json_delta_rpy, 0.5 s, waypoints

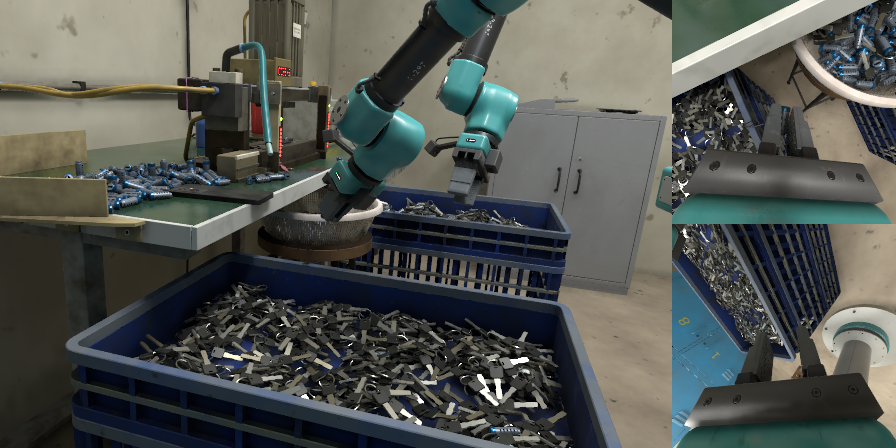R 521 -180 754, 27 48 -83, -38 -74 -55, 32. L 761 -136 712, 55 -32 -77, -66 -73 -17, 11. Camera 656 766 926, 10 -96 -26, -99 -12 5

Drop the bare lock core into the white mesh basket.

{"right": {"position": {"x": -65.3, "y": -61.1, "z": 21.4}, "rotation": {"roll": 3.3, "pitch": 5.6, "yaw": -13.2}}, "left": {"position": {"x": 2.4, "y": -101.7, "z": 12.7}, "rotation": {"roll": 8.1, "pitch": -1.4, "yaw": -10.1}, "grip": 0.00}}
